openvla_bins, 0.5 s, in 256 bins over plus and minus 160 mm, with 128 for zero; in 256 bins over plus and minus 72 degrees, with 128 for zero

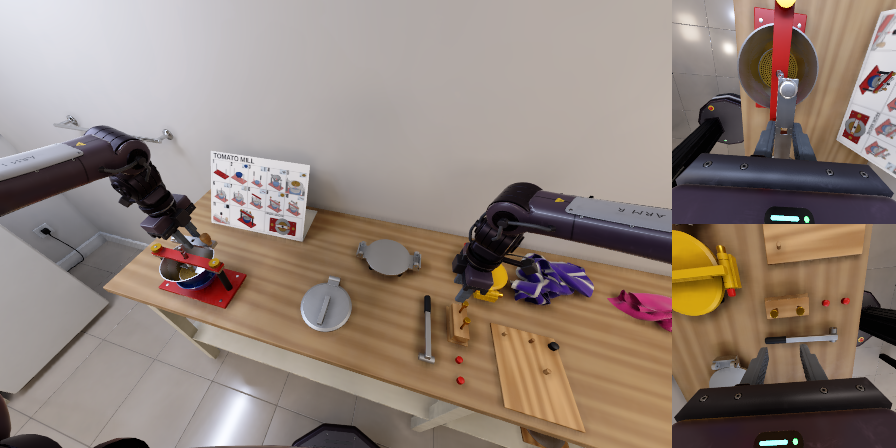R 323 169 622, 0 71 70, -29 67 -68, 44. L -397 43 657, 12 66 74, 27 -74 62, 24. Base. Head 4 45. Camera 732, 0 -71 -71

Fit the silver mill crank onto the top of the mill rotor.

127 128 128 128 128 128 103 81 136 145 128 128 128 1 128 128 128 128 128
